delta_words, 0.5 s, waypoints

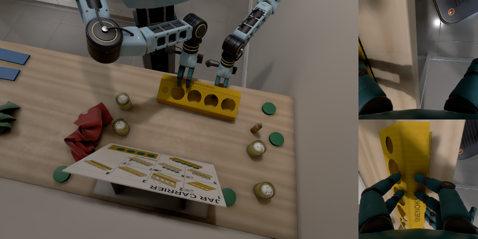R 54 706 485, -8 95 -31, 23 32 92, 25, tips 19 -40 131, 19 1 127, -19 1 127, -19 -37 131. L 226 817 524, -6 97 -24, 24 24 94, 112, tips 19 94 113, 19 -96 111, -19 -96 111, -19 95 113. Base. Camera 1648, 4 92 39, 100 -4 0

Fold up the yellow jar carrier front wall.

R left 2 down 26 near 13 tipnear 11 tipleft 3 close 1t500500500i500499500m500499500r500501500 L right 2 down 10 away 3 tipaway 4 tipright 1t500500500i500510508m500510508r500500500 B500500500
